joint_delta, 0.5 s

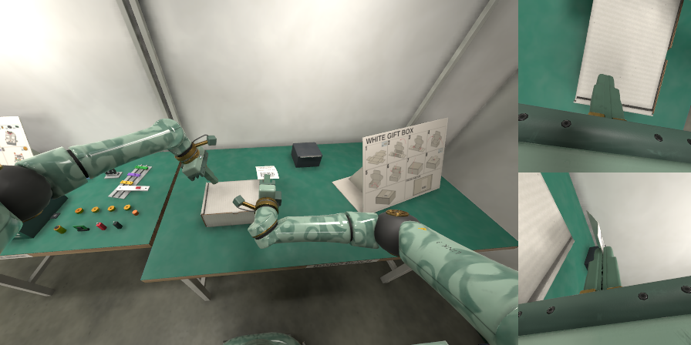R joints 58 19 -92 97 2 -107 43, 568 -68 144, 98 -13 -13, 13 -2 99, 0. L joints 87 29 -91 70 126 -77 -33, 582 119 137, 0 -42 -91, -100 -1 1, 0. Torso joints 327. Base. Camera 152 -7 586, 71 -6 -70, -8 -100 0

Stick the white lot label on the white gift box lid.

R406346500443472381513500 L499499500499499501500500 B500500500
